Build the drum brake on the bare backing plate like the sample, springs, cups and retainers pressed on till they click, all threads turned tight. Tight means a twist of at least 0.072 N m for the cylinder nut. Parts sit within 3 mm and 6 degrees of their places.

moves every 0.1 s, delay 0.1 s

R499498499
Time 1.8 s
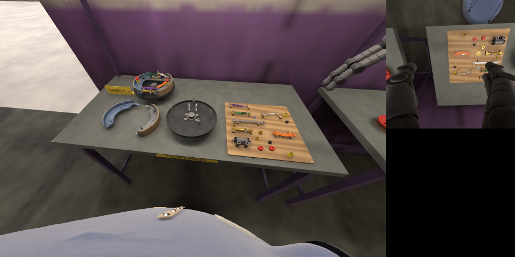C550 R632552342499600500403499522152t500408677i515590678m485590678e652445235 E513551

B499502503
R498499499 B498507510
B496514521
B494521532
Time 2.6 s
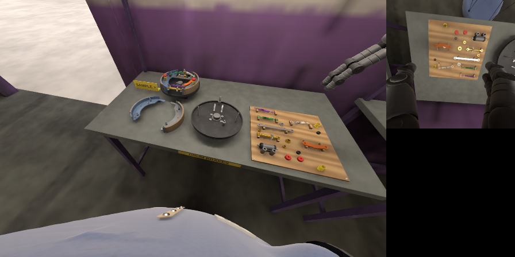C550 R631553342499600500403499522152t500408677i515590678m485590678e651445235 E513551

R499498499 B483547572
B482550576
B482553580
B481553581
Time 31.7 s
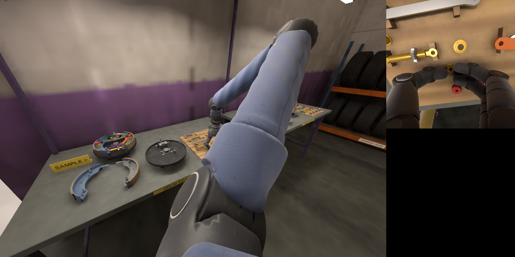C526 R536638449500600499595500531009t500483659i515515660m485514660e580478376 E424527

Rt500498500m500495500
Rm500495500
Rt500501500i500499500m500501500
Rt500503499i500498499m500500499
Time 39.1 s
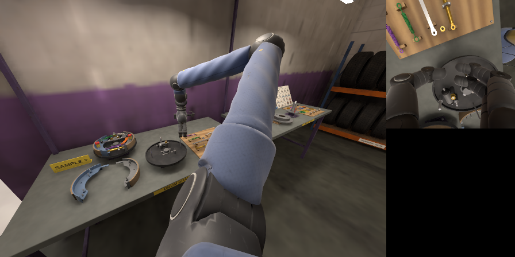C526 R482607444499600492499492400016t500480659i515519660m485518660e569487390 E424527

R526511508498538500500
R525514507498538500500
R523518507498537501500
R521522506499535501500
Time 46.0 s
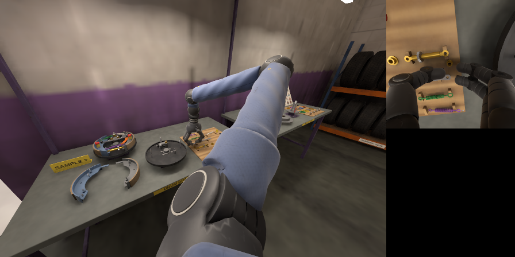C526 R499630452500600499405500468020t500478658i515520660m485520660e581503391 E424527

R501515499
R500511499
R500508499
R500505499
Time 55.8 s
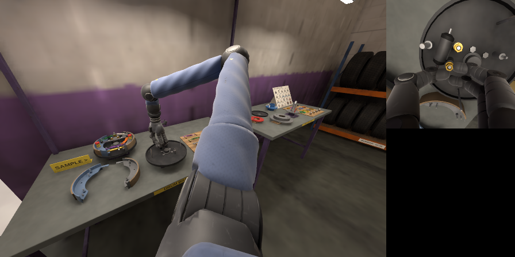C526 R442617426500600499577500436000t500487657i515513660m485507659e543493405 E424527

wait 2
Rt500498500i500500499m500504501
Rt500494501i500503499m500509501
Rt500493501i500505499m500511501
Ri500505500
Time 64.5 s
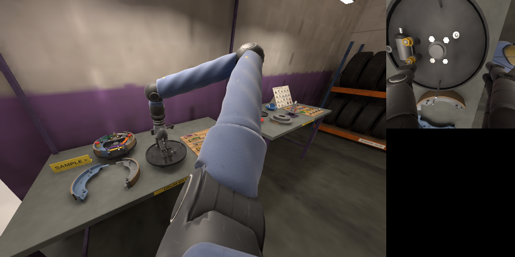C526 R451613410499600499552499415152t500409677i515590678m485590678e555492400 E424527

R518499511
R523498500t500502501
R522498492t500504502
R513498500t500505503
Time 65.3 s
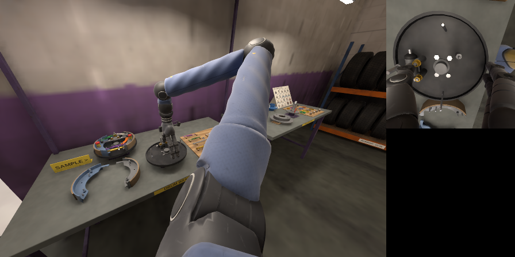C526 R461613418499600499552500415152t500406676i515590678m485590678e562488395 E424527

R522498492
R520498489t500506502
R515498487t500507503
R498498475t500503501
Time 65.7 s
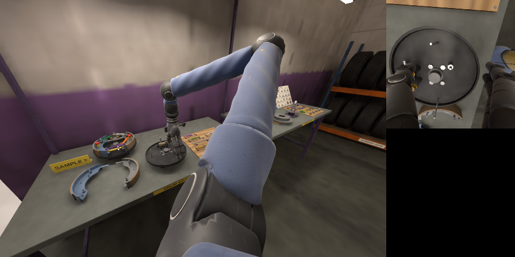C526 R469613416499600499551500414152t500408676i515590678m485590678e567485390 E424527

R479499461t500499500
R462500466
R454499479
R469500491
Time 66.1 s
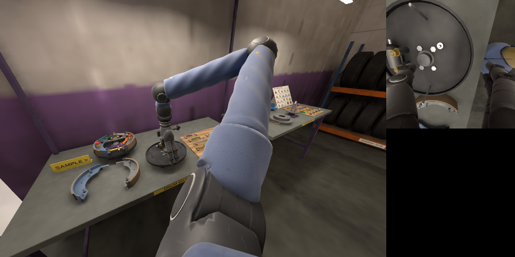C526 R459613404500600500551500414152t500408677i515590678m485590678e563488394 E424527

R489500496
hold
hold
hold
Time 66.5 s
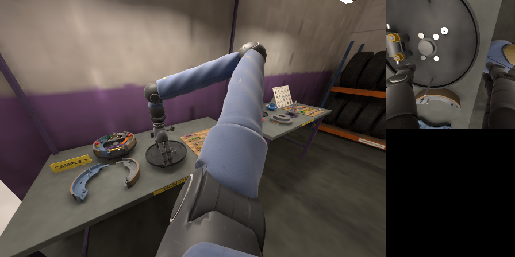C526 R453613402500600499551500414152t500408677i515590678m485590678e556491399 E424527

hold
R499499500
hold
hold
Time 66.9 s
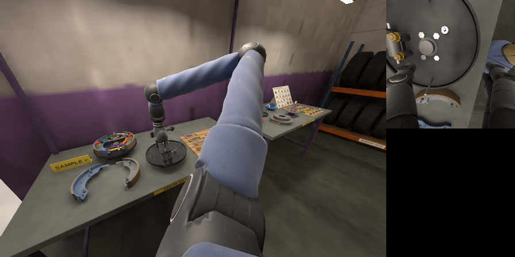C526 R453613402500600499551499414152t500408677i515590678m485590678e556491399 E424527

hold
R498499509
R496499519
R497499522
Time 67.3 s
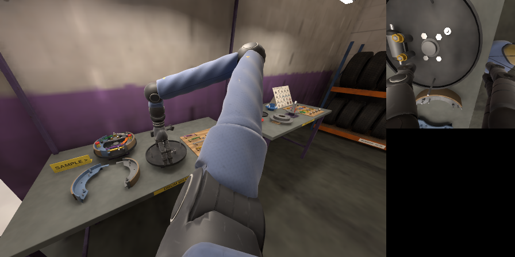C526 R452613405500600499551499414152t500408677i515590678m485590678e556491400 E424527

R500498520
R509498516
R518498510t500499500
R522498498
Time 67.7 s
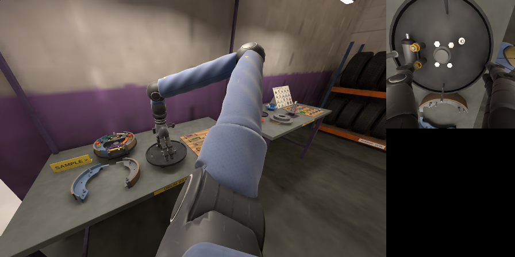C526 R455613414499600499552499414152t500405675i515590678m485590678e558490398 E424527

R521498491t500504501
R513498500t500506502
R505498514t500504502
R506499518
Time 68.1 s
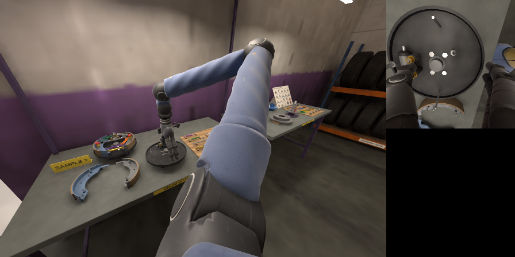C526 R460613414499600499551500414152t500410677i515590678m485590678e561488396 E424527

R515500514t500499500
R520499502
R521498492
R519497489t500505502
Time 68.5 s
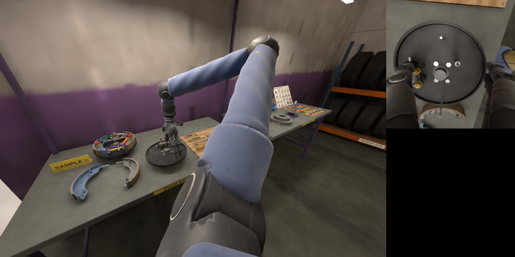C526 R466613418499600499551500414152t500404675i515590678m485590678e566486391 E424527

R515498487t500506502
R498498475t500503501
R479499461t500499500
R461500465
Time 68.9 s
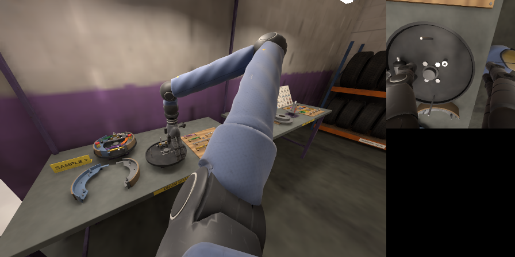C526 R467613410499600499551500414152t500410677i515590678m485590678e568485390 E424527

R454500481
R466500501
R485499515
R496498520
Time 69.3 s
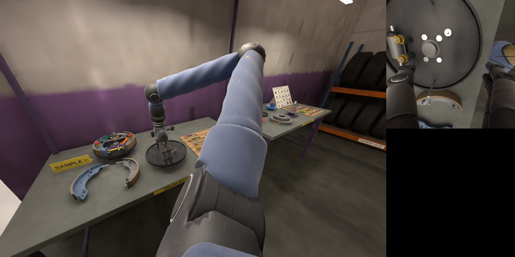C526 R452613406500600499551499414152t500408677i515590678m485590678e556491400 E424527

R501497520
R509498517
R518499511t500500499
R522499499
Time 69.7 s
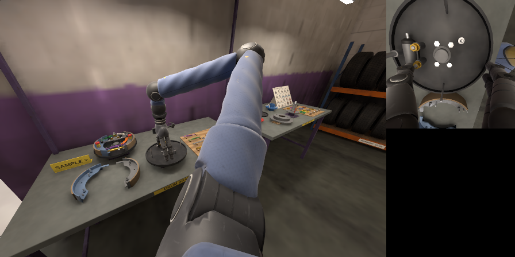C526 R454613413500600499552499415152t500405676i515590678m485590678e556491400 E424527

R522498492t500504501
R514498500t500506502
R505498513t500505503
R507499518
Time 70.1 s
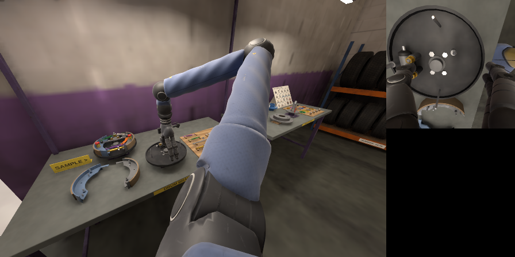C526 R460613414499600499551500414152t500409676i515590678m485590678e561488396 E424527

R515500515
R520499503t500502501
R521498492
R520497489t500505502
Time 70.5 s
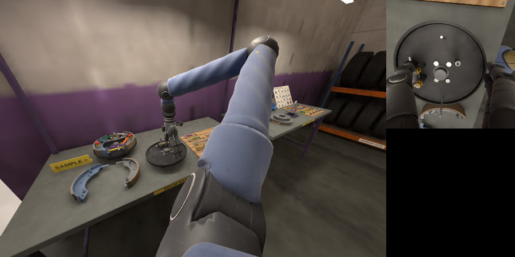C526 R465613418499600499551500414152t500404675i515590678m485590678e564487393 E424527

R516498487t500506503
R499498475t500503501
R479499461t500500499
R461500466t500498499
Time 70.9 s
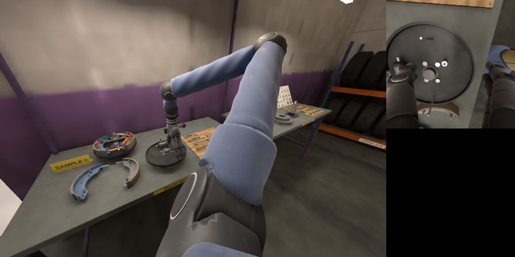C526 R467613410499600499551500414152t500410678i515590678m485590678e568485390 E424527

R454500481
R466500500
R485499515
R496498521
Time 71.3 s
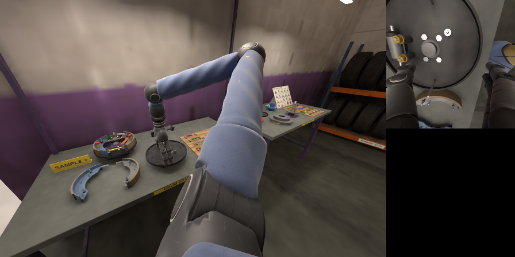C526 R453613405500600499551499414152t500408677i515590678m485590678e556491399 E424527

R501497520
R509498516
R518499511
R522499500
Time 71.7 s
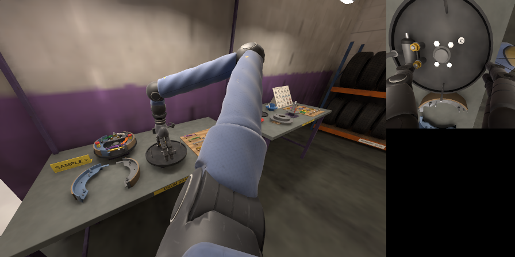C526 R455613413500600499552499415152t500405675i515590678m485590678e557490398 E424527

R522498492
R514498500t500505502
R505498513t500505502
R507499518
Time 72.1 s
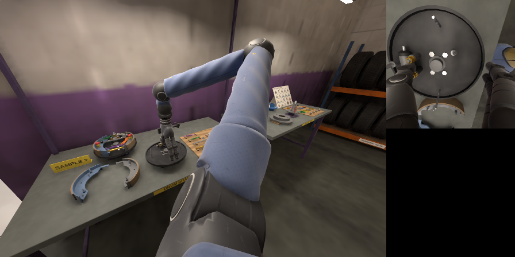C526 R460613414499600499551500414152t500409677i515590678m485590678e561488396 E424527

R515500515
R521499503
R521498491
R520497488
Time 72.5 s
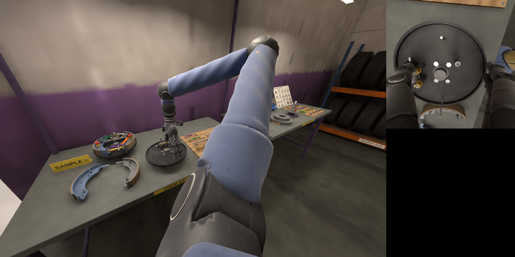C526 R465613418499600499551500414152t500405675i515590678m485590678e564487393 E424527

R515498488t500505502
R498498476
R479499461t500499500
R462500465
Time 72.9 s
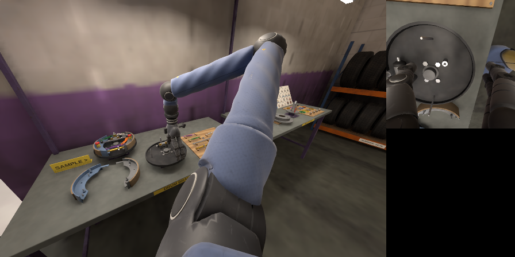C526 R467613410499600499551500414152t500410677i515590678m485590678e568485390 E424527

R455500479
R468500490
hold
R500497498
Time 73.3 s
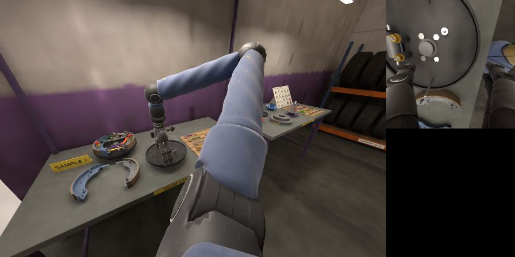C526 R453613402500600499551499414152t500408677i515590678m485590678e557491399 E424527

hold
R500498500
R497499509
R496499518
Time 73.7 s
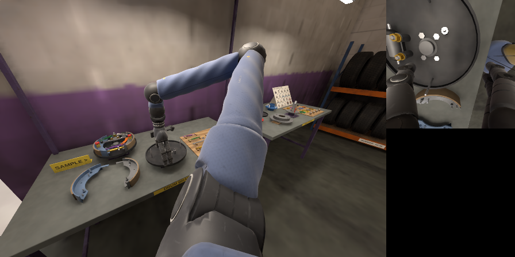C526 R453613404500600499551500414152t500408677i515590678m485590678e556491400 E424527

R497499522
R500498520
R508498516
R517498510
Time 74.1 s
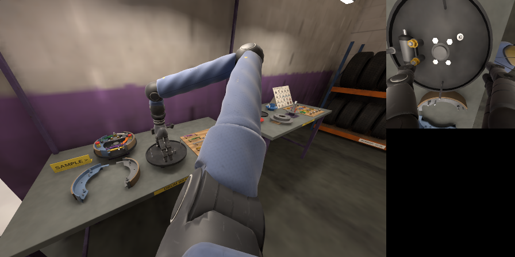C526 R453613412500600499552499415152t500406676i515590678m485590678e556491400 E424527

R522498499
R522498491
R513498500t500505502
R505498513t500505502
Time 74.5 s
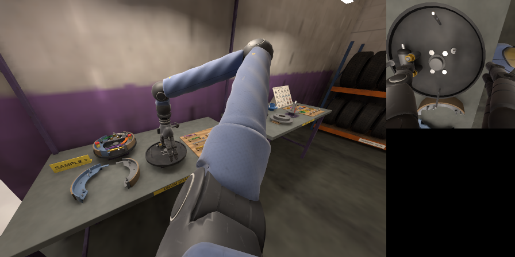C526 R460613412499600499551500414152t500406676i515591678m485590678e561489396 E424527

R506500518t500502500
R514500514
R520498502t500501500
R521497491
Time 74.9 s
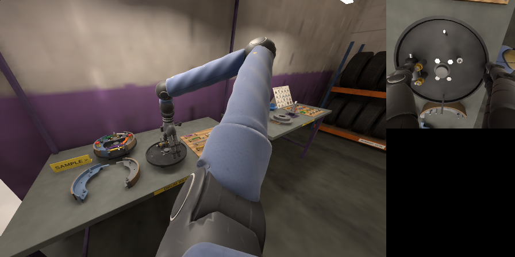C526 R463613419499600499552499414152t500406675i515590678m485590678e563488394 E424527

R520497489t500504502
R515498488t500506503
R498499475
R479499461t500500501
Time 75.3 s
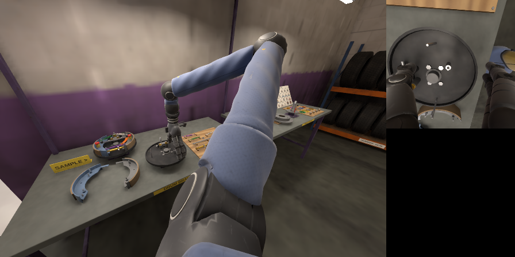C526 R468613412499600499551500414152t500410677i515590678m485590678e568485390 E424527

R462499465t500499499
R454499480t500499499
R466501500
R484500516t500499500
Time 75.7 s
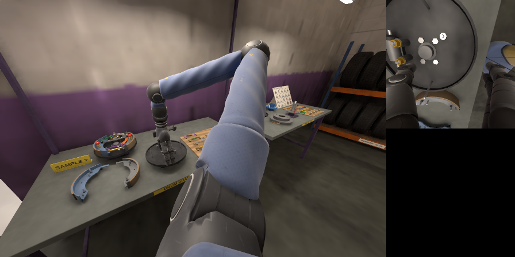C526 R454613403500600500551500414152t500409676i515590678m485590678e559490397 E424527

R496498521
R501497519
R509498516
R517499511
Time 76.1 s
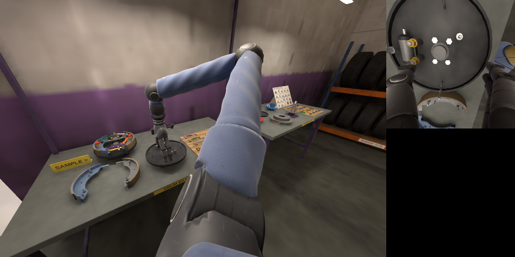C526 R452613411500600499552499415152t500408676i515590678m485590678e555492400 E424527

R522498500
R522498492
R514498500t500505502
R506498513t500506502
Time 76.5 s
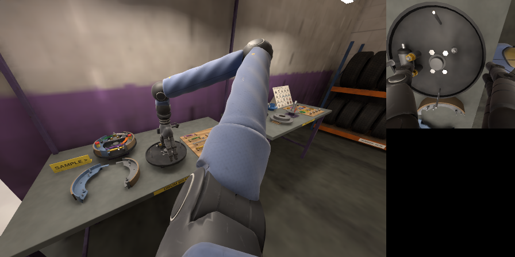C526 R460613413499600499551500414152t500407676i515590678m485590678e561488396 E424527

R507499518t500502501
R515500514
R520499502
R521497492
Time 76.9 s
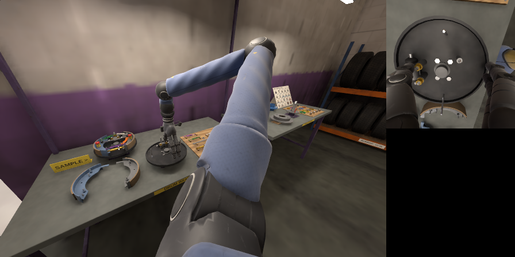C526 R464613418499600499552500414152t500404675i515590678m485590678e564487393 E424527

R520497489t500505502
R516498487t500507503
R499499475
R479499461t500499500
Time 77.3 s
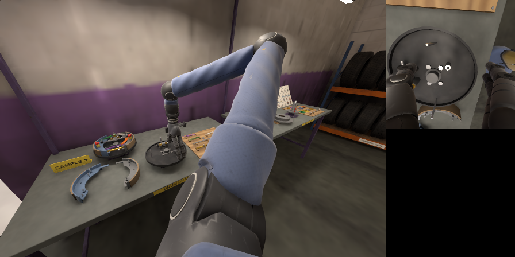C526 R470613415499600499551500414152t500409677i515590678m485590678e568485390 E424527

R461500466
R454500481
R466500500
R485499515
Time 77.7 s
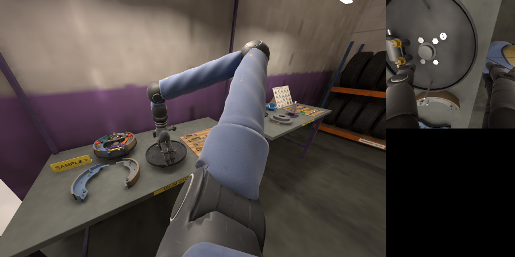C526 R453613404500600499551499414152t500408677i515590678m485590678e556491399 E424527

R496498521
R501497520
R509498516t500499499
R517499511t500499499
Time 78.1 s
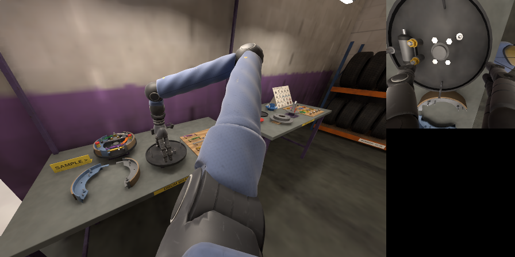C526 R452613412500600499552499415152t500407677i515590678m485590678e555492400 E424527

R522498500
R522498492t500504502
R514498500t500506502
R506499513t500506502
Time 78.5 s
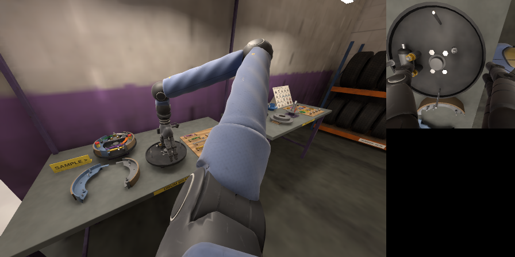C526 R460613412499600499551500414152t500406676i515591678m485590678e560489396 E424527

R507499518t500502501
R515500514t500499500
R520499503t500500501
R522497492t500503502
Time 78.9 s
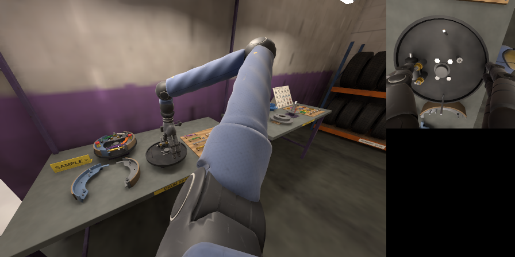C526 R464614418499600499552500414152t500404675i515590678m485590678e564487393 E424527

R520497489t500505502
R515498488t500508503
R498499475t500503501
R479499461t500499500
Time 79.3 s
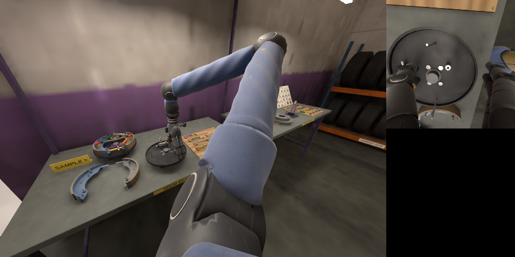C526 R469613415499600499551500414152t500410677i515590678m485590678e568485390 E424527

R462500466
R454499479
R468500490
hold
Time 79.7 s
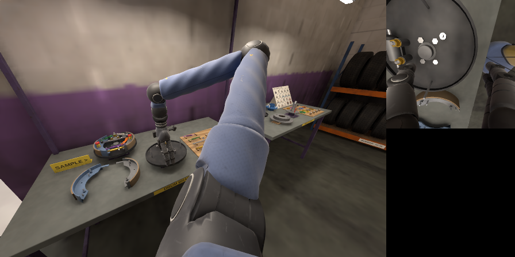C526 R454613403500600500551500414152t500408677i515590678m485590678e559490397 E424527

hold
hold
hold
hold
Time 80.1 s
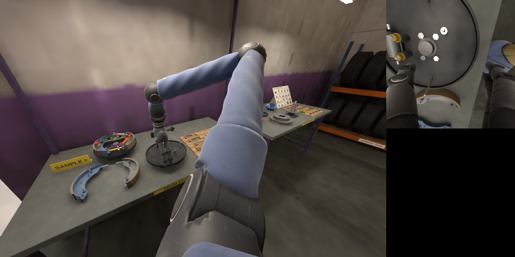C526 R453613402500600499551500414152t500408677i515590678m485590678e556491399 E424527

R499490499t500508499i500491500m500491500
R500478499t500512499i500487500m500488500
R498468498501501500500t500510499i500488500m500489500e501480488
R492464496500505500500t500509500i500488500m500489500e492466482
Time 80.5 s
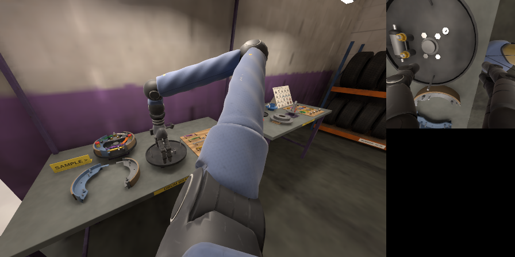C526 R453606402499600500551500414136t500419676i515578678m485579678e557486396 E424527

R477473492500517500500t500508500i500488500m500489500e477476494
R462487489500529500500t500507500i500488500m500489500e466497511
R458498490499535500500t500506500i500488500m500489500e463509519
R461501491499538500500t500507500i500488500m500489500
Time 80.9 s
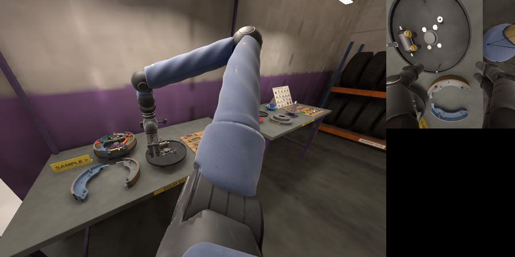C526 R439599399500600500516500401113t500428677i515563678m485565678e544480398 E424527

R466501490500539501500t500508500i500488500m500489500
R468503488500539501500t500509500i500488500m500489500
R469508489500538501500t500509500i500488500m500489500
R470513491500538501500t500509500i500495500m500489500
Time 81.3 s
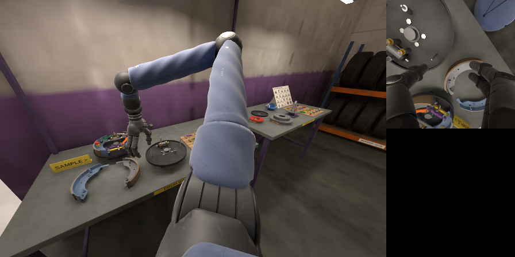C526 R426600395501600500466500406092t500437677i515550678m485553678e532482402 E424527

R472518492500537501500t500509500i500495500m500495500
R476522492500535501500t500509500m500495500
R481525493500529501500t500510500
R485526494500523501500t500501500i500497500m500497500
